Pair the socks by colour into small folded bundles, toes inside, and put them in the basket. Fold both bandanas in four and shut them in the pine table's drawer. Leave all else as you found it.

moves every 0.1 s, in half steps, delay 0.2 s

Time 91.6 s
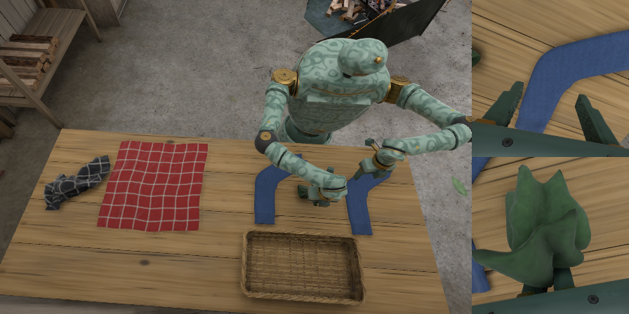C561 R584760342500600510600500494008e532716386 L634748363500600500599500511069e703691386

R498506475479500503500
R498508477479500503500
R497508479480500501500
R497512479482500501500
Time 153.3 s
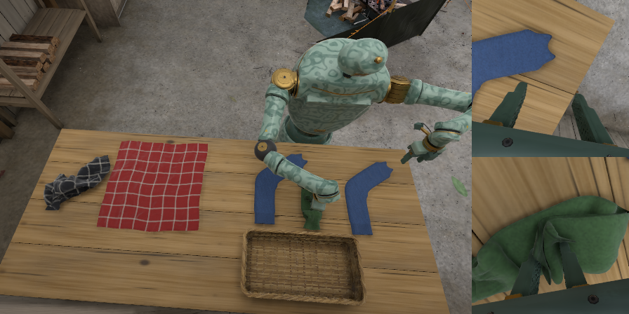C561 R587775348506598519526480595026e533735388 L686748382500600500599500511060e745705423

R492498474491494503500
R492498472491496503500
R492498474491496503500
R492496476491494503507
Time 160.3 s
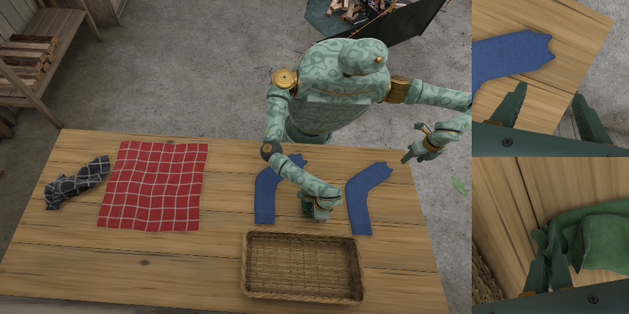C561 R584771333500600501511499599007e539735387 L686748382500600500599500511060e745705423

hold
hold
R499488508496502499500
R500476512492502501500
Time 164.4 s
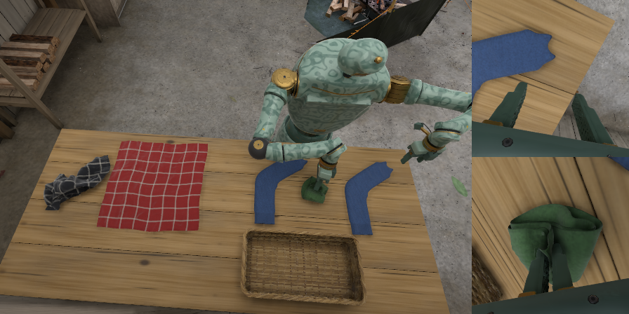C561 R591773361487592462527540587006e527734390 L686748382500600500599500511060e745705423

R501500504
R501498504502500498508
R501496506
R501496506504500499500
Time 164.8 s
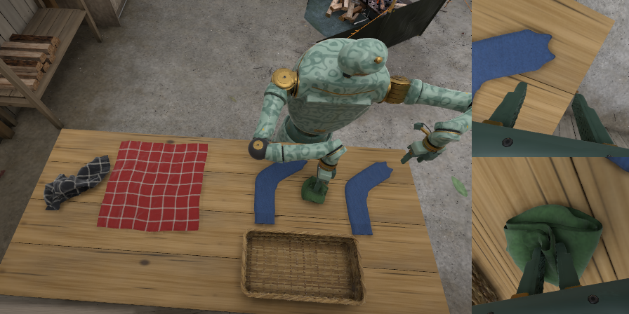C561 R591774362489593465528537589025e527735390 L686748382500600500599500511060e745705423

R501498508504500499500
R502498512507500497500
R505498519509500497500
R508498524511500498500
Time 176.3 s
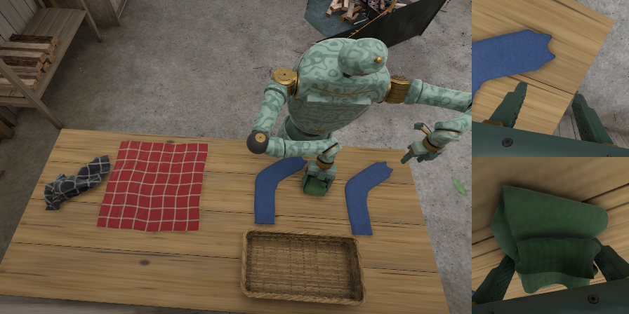C561 R591779364490591459597500477093e525721388 L686748382500600500599500511060e745705423

hold
R500500502500500500490
hold
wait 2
R500500502500500502492
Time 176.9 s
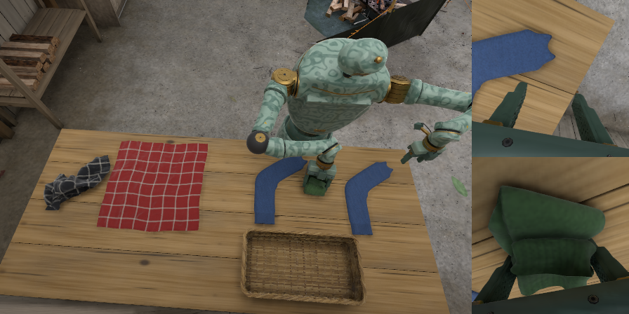C561 R591779364490591459597500477083e525721388 L686748382500600500599500511060e745705423

hold
R500500502500500500500
hold
hold
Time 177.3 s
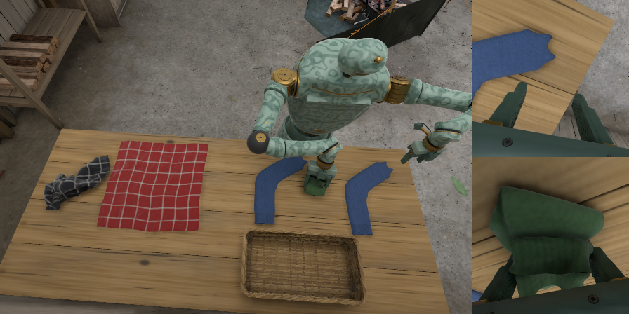C561 R591779364490591459597500477075e525721388 L686748382500600500599500511060e745705423

hold
R500500502500500500492
hold
hold
hold
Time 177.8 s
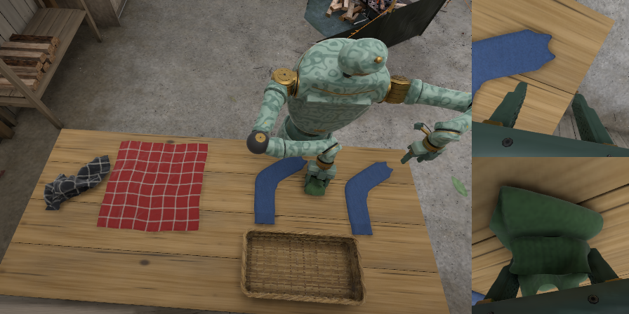C561 R591779364490591459597500477067e525721388 L686748382500600500599500511060e745705423

R500500502500500500497
R500500502500500500490
hold
hold
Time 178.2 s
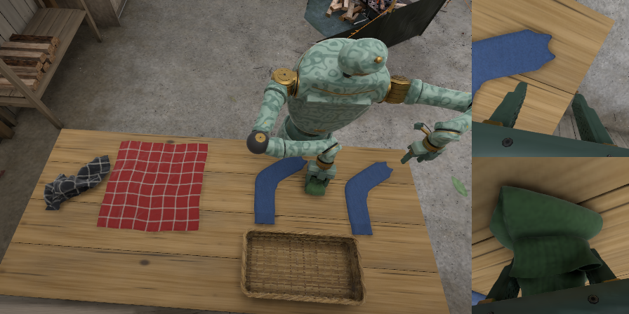C561 R591779364490591459597500477057e525721388 L686748382500600500599500511060e745705423

R500500500500500500492
hold
hold
R500500502
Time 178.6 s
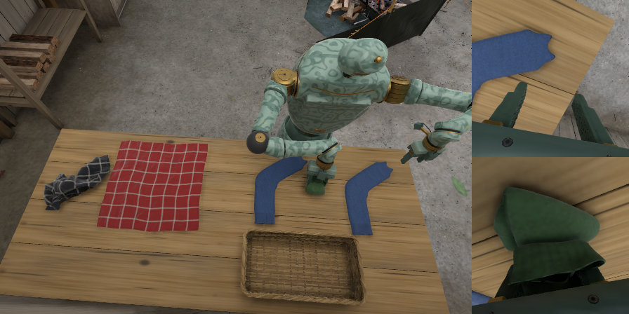C561 R591779364490591459597500477050e524721388 L686748382500600500599500511060e745705423

R500500502500500502492
hold
R500500502500500500497
hold
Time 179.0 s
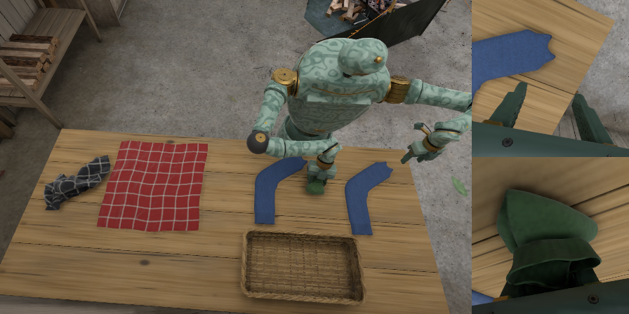C561 R591779364490591459597501477042e525721388 L686748382500600500599500511060e745705423

R500500502500500500493
hold
hold
hold
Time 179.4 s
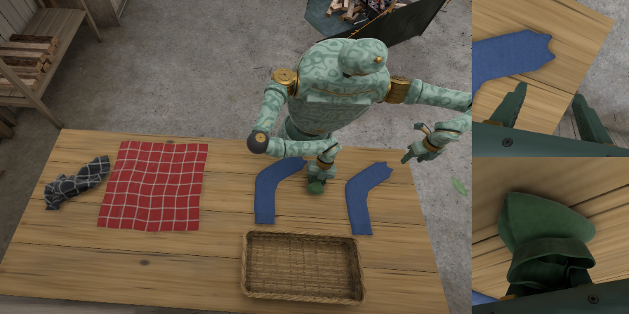C561 R591779364490591459597500477033e525721388 L686748382500600500599500511060e745705423

R500500502500500500490
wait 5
R500500502500500500497
hold
R500496500
R500492500
R500486500
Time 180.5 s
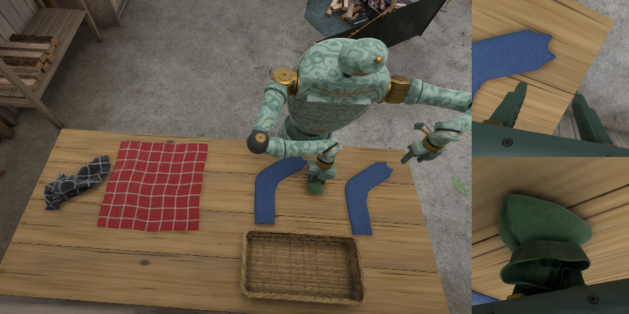C561 R591779364490591459597500477023e525721388 L686748382500600500599500511060e745705423

R498478502
R496470499498498500500
R496462499
R496456499
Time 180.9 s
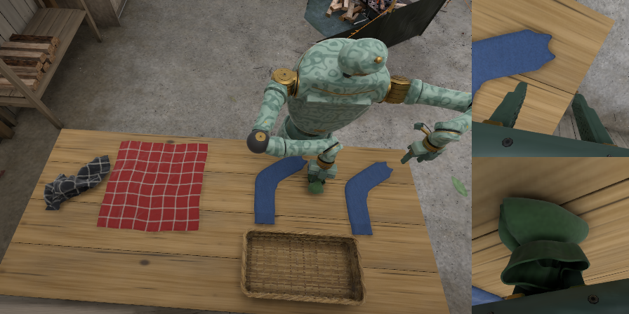C561 R591776364490591459597500477023e524719388 L686748382500600500599500511060e745705423

R496452499
R496460499
R498480500
hold
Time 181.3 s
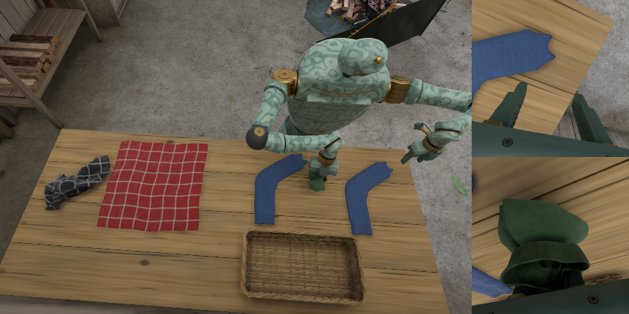C561 R590766363491591459598500478023e523711389 L686748382500600500599500511060e745705423

hold
hold
hold
R491474482498498500500
R482450462498496502500
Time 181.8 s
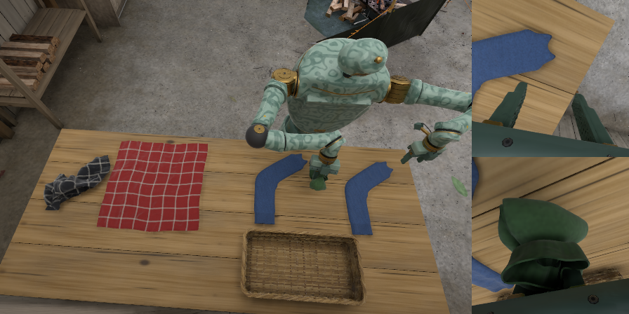C561 R590765363491591459598500478023e523710389 L686748382500600500599500511060e745705423

R474440451498496502500
R474444451496496501500e482494509
R472450451
R472458449496496499500
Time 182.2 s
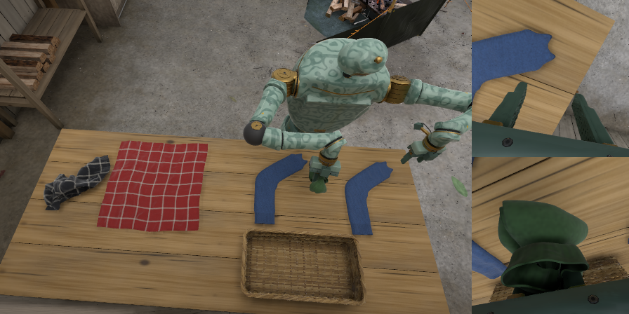C561 R587757356491590458598501480023e520707391 L686748382500600500599500511060e745705423

R470464446496496501500
R469474446496496501500
R467480442494496501500
R464484437494496501500
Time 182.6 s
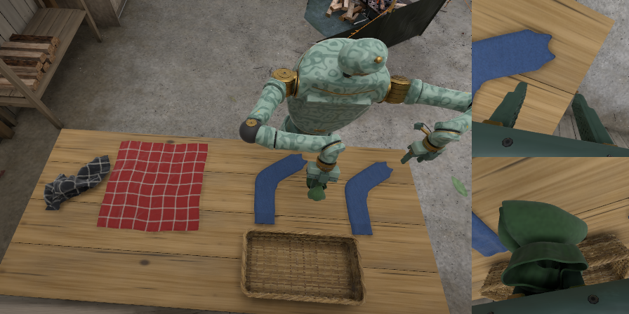C561 R581748345492589455598500483023e517707392 L686748382500600500599500511060e745705423

R460488434494498501500
R461490433494498501500
R457490430492496501500
R457492430492496501500
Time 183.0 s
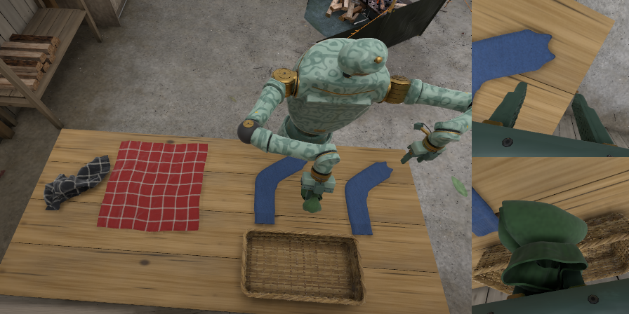C561 R572745330493587452599500485023e515711393 L686748382500600500599500511060e745705423

R457492430494496501500
R461494433494496501500
R462494435492496501500
R464496439492496501500
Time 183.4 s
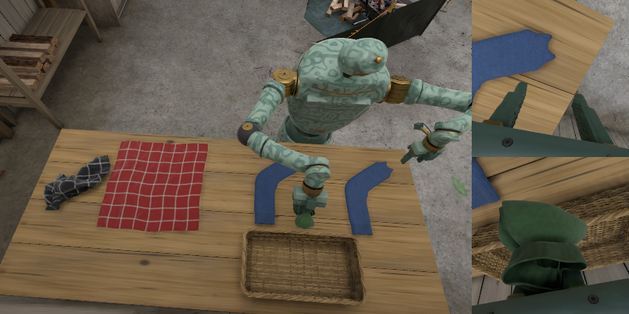C561 R564743316493586449599500488023e516713392 L686748382500600500599500511060e745705423

R466498439492496501500
R466502439
R465508441494498501500
R467514444494498501500
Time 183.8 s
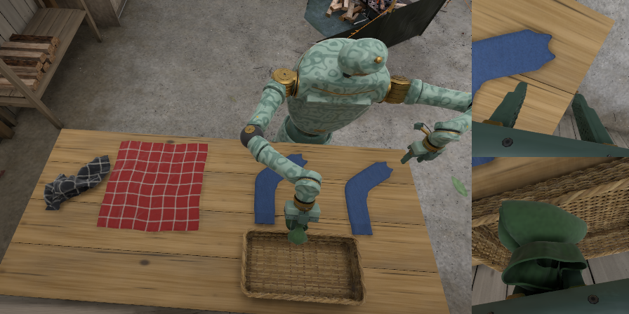C561 R556743303495583445600500491023e519715391 L686748382500600500599500511060e745705423

R470518446494496501500
R474520451494496501500
R480522462492498501500
R486524473
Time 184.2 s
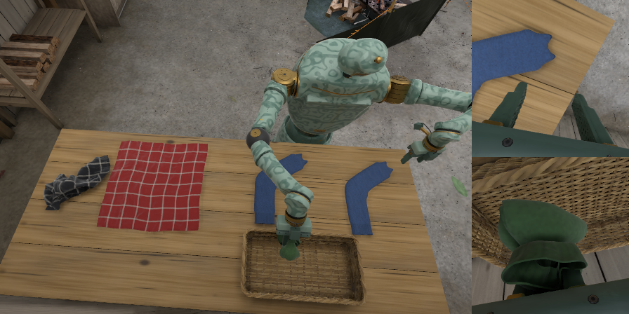C561 R548746289496581442600500493022e527717387 L686748382500600500599500511060e745705423

R492530487496498499500
R497536493
R496544497500500500500
R500550500
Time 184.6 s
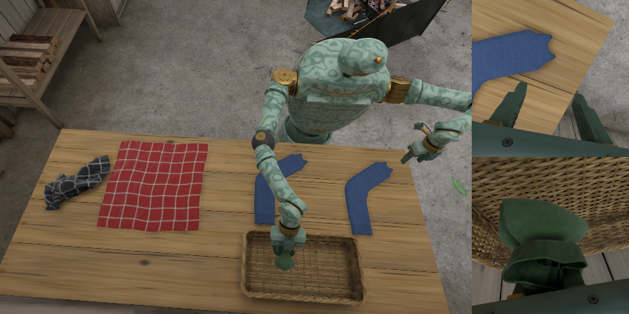C561 R546752283496580440600500494022e529719387 L686748382500600500599500511060e745705423

R500550502
R500544502500500500500
R500538502502500500500
R500532502
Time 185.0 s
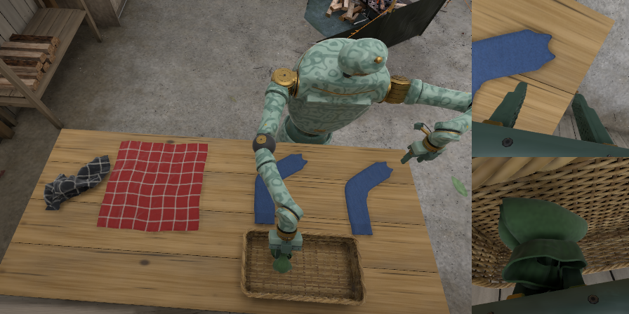C561 R545763282496580440600500494022e531725387 L686748382500600500599500511060e745705423

R502528502
R499524504
R499520504502500498500
R499518504
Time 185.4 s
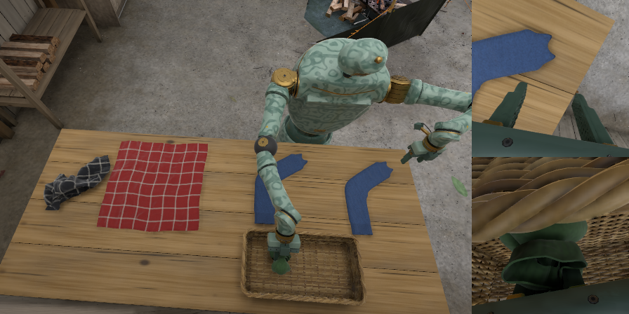C561 R545769282496580441600501494022e532727386 L686748382500600500599500511060e745705423

hold
hold
hold
hold
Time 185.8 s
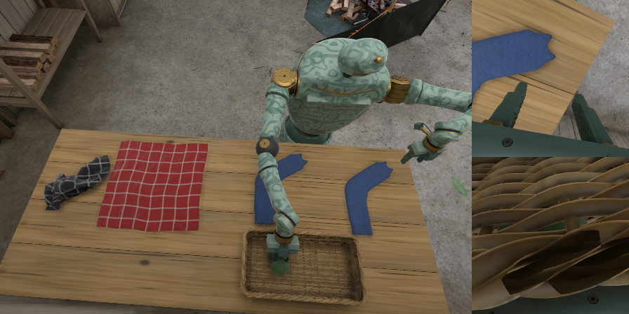C561 R545773282496581442600500494022e534728386 L686748382500600500599500511060e745705423

hold
hold
R501498506
hold
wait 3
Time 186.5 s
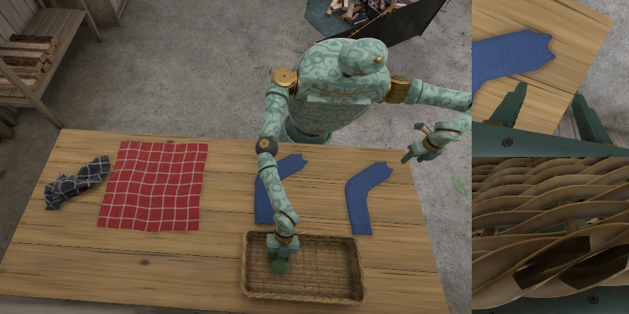C561 R545773282496581442600500494022e533728386 L686748382500600500599500511060e745705423

hold
R499498504500500500515
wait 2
R501498504
R501498504500500500516
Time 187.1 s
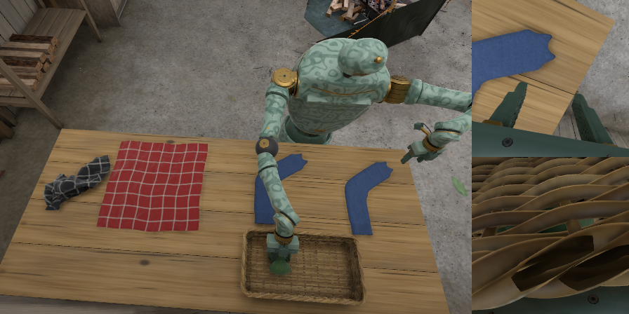C561 R545773282496581442600500494038e534728386 L686748382500600500599500511060e745705423

hold
R499498504500500500515
hold
R499498504500500500516
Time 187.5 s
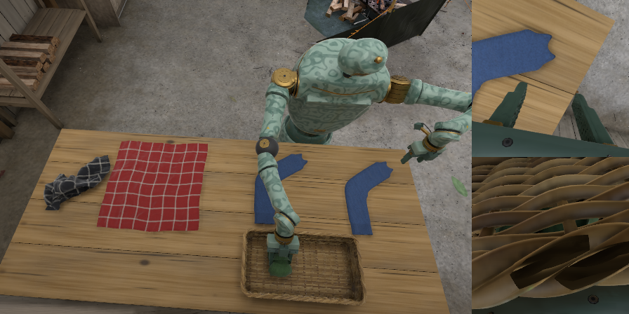C561 R545773282496581442600500494069e534728386 L686748382500600500599500511060e745705423

hold
R501496506500500500516
hold
R499496506
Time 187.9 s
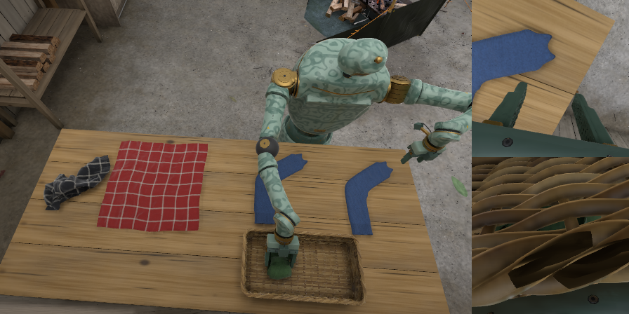C561 R545773282496581442600500494098e534728386 L686748382500600500599500511060e745705423

R499492504498500500500
R501484504
R501474506
R499464506
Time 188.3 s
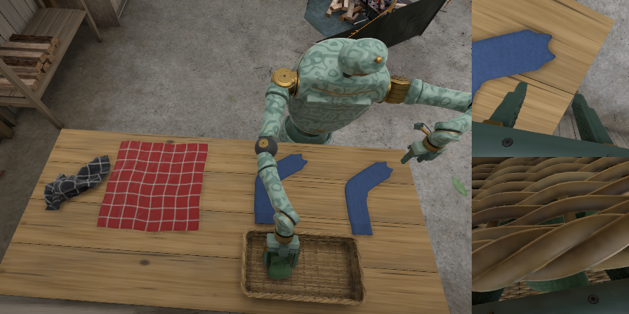C561 R545771282496581441600500494100e533728387 L686748382500600500599500511060e745705423

R499454504498500502500
R499448504
R501446506
R501448506500500500496
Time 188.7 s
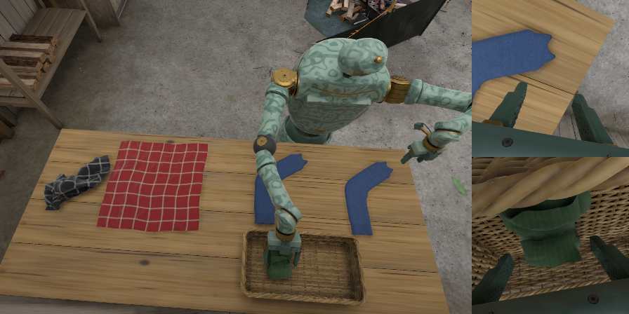C561 R545764283496580440600500494100e531725387 L686748382500600500599500511060e745705423

R500448510504500499500e507468497
R502450514508500499493e511462496
R501446520510500500500e513462496
R502444527510500500497
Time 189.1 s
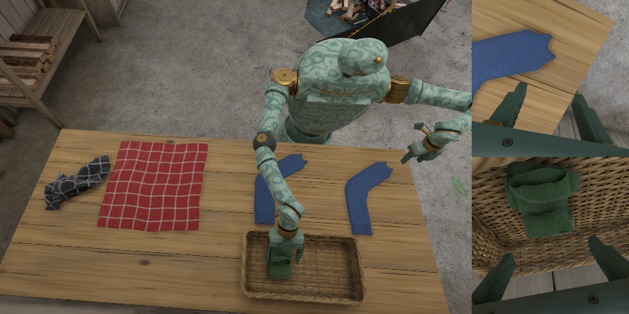C561 R545752284496582443600500494093e531718386 L686748382500600500599500511060e745705423

R503440531511500498500
R501444531510500500500
R500464522508500499500
R500486510
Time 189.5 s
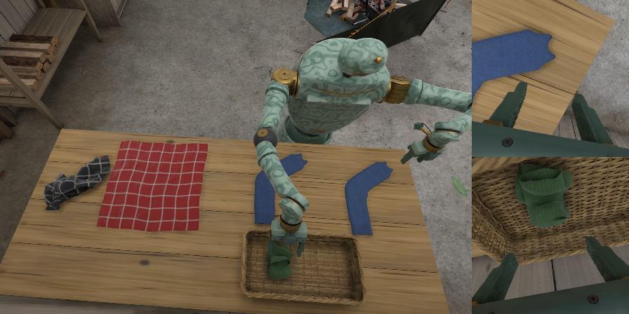C561 R545742289497585448600500494090e531713386 L686748382500600500599500511060e745705423

R501500504
hold
hold
hold
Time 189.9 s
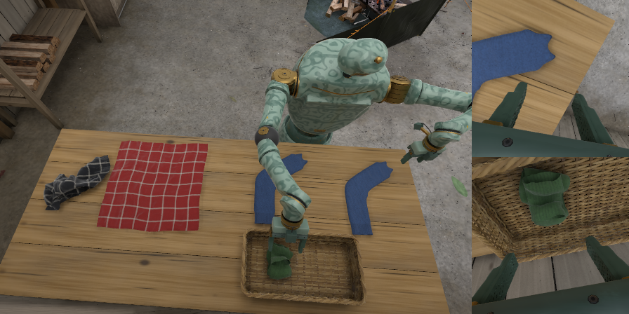C561 R546739290497587451600500494090e531710386 L686748382500600500599500511060e745705423

hold
R505498517506496501497 L487500506500498500500
R511498530512494502494 L474502508500496500500
R512496537514494502500 L468502509500496500500
R514496537516494503496 L470502509500494500500
R514496537516492503500 L470502509
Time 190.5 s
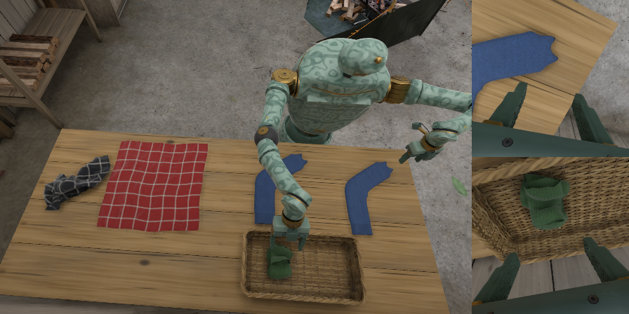C561 R547739294497589455600501497084e531710386 L683748383500600500599500513060e743703421

R514496535516492501500 L470500509500496500500
R512496535516494501500 L468500509500496502500
R514496535516494503495 L468502509500494502500
R514496537516492503500 L470502509500494500500
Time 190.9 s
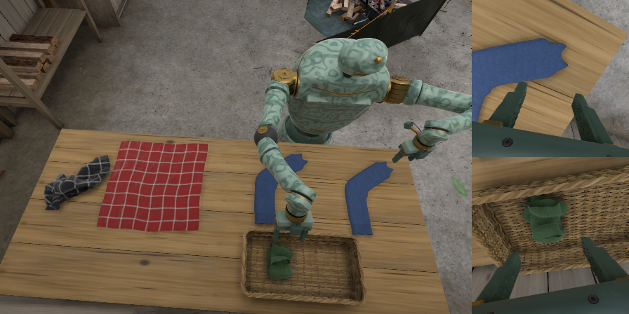C561 R549738300498593464600503502080e531709386 L677748384500600500599499516060e741702417

R512498535514494502500 L472502508500496500500
R506498523510496502500 L481500505
hold
hold
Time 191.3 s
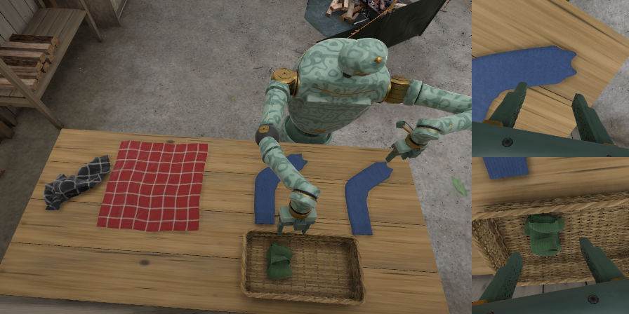C561 R552738306498597474600504507075e532708386 L671749385500600500598500520060e738699412

R501500504
hold
hold
hold
hold
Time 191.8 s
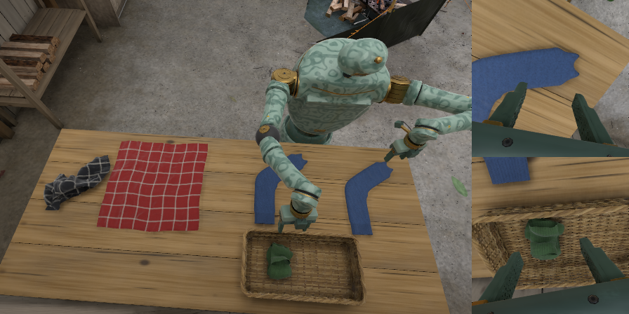C561 R553738307498597476600504507075e532708386 L670749385500600500598500520060e738699412

L497500504
L493500503 B500503500
L488498502 B500506500
L489498502 B500507500
L494500501 B500505501
hold
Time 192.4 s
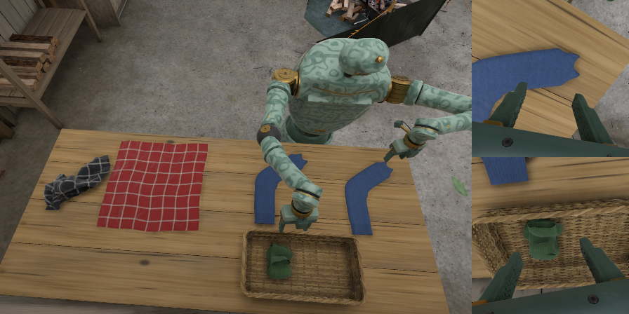C561 R555737308498597476600504507075e534708386 L670749386500600500598500520060e738698410

L496500499
L494498501 B500501499
L493498503 B500503500
L494500501 B500504500
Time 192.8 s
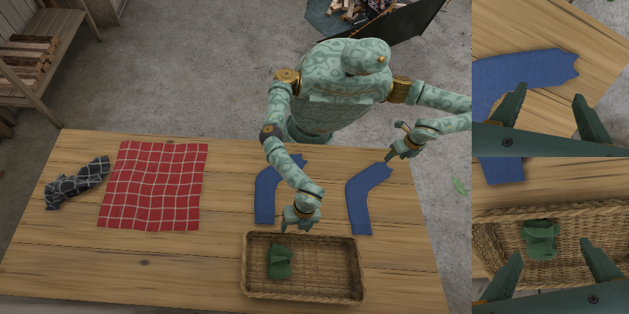C561 R555738307498597476600504507075e535708386 L670749386500600500598500520060e738698410

L492500501 B499505500
L487498502 B499506500
L485498504 B499507500
L487498502 B499507500
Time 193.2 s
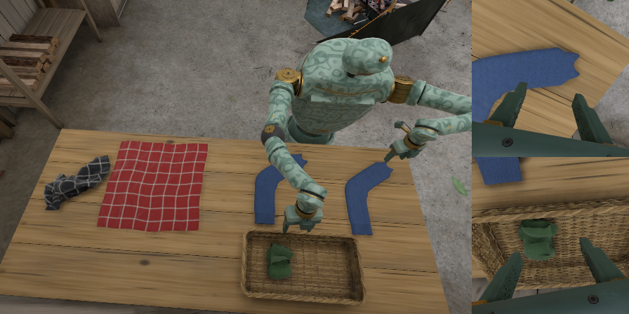C561 R557738307498597476600504508075e537708385 L670749385500600500598500520060e739698408

L486498502 B499508500
L481498503 B500509500
L481500503 B500510500
L481500503 B500510500
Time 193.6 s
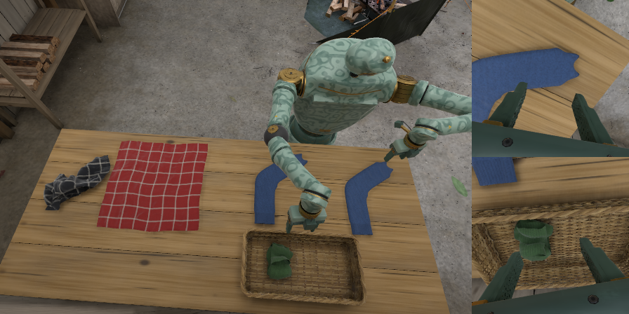C561 R561738307498597476600504508075e541708385 L670749386500600500598500520060e740696405

L481498503 B499510500
L477498502 B500510500
L477500502 B500511500
L479500503 B500511500
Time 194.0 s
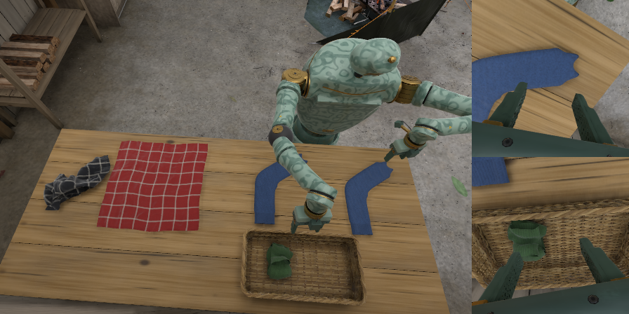C561 R564738307498597476600504508075e544708385 L670749386500600500598500520060e741695402

L479498503 B500511500
L477498504 B500511500
L477498502 B500511500
L477500502 B500511500
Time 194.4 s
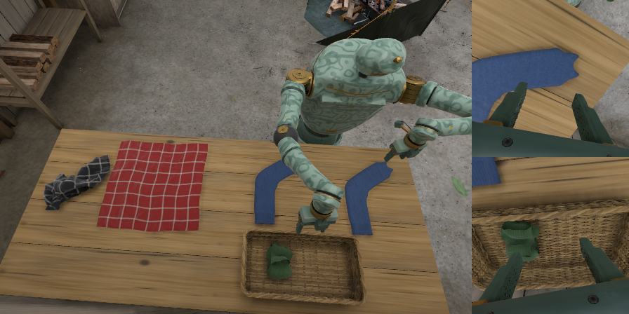C561 R569738307498597476600504508075e549708385 L670749386500600500598500520060e741694399

L479498503 B500511500
L479498503 B500511500
L481498503 B500510500
L479500503 B500509500
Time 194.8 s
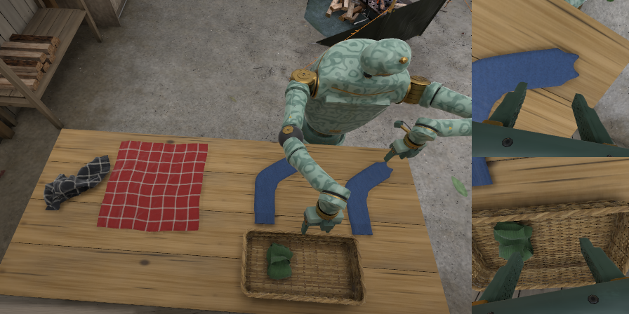C561 R574738306498597476600504508075e553708385 L670749386500600500598500520060e742692395

L482500501 B500509500
L484498501 B500509500
L486498502 B500508500
L485498504 B500507500
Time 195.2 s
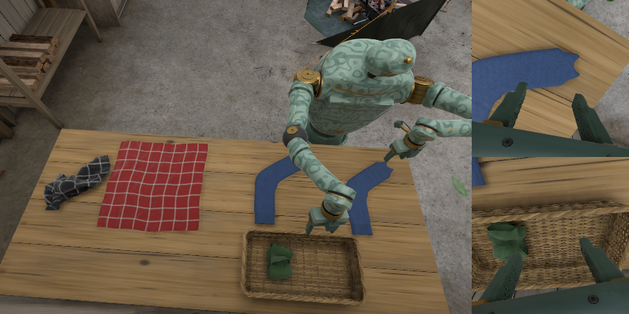C561 R578738306498597476600504508075e557708384 L670749385500600500598500520060e742691393

L487500504 B500506500
L489500502 B500505500
L492500501 B500504500
L492498501 B500504500
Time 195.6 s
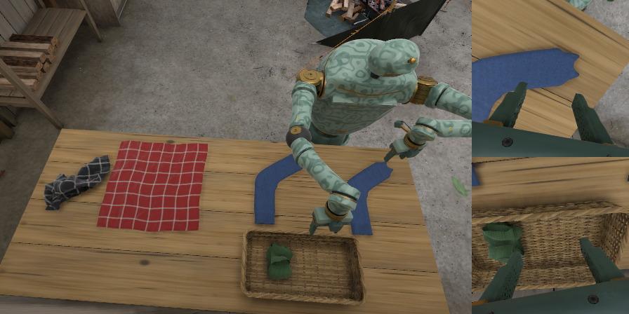C561 R580738306498597476600504508075e560708384 L670749386500600500598500520060e742690391

L495498503
B500502500
L498498502
hold
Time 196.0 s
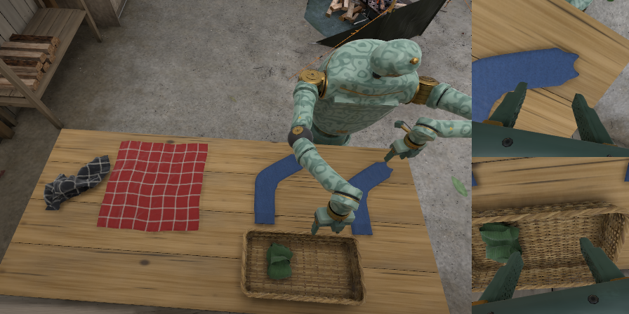C561 R582738306498597476600504508075e562708384 L670749386500600500598500520060e742690390

hold
hold
hold
hold
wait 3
